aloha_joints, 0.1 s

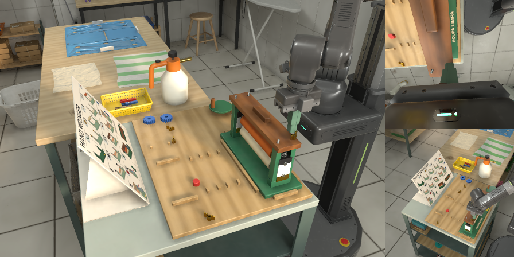R joints -49 25 94 0 61 137, 393 278 218, 1 0 -100, -100 -3 -1, 0. Torso joints 529. Base. Camera 873 911 741, -24 -79 -57, -95 30 -2
[-0.849, 0.434, 1.645, -0.005, 1.057, 2.395, 0.00, 0.529, 0.000, 0.000, 0.000]

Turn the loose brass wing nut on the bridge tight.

[-0.884, 0.426, 1.655, -0.002, 1.057, 2.427, 0.00, 0.529, 0.000, 0.000, 0.000]
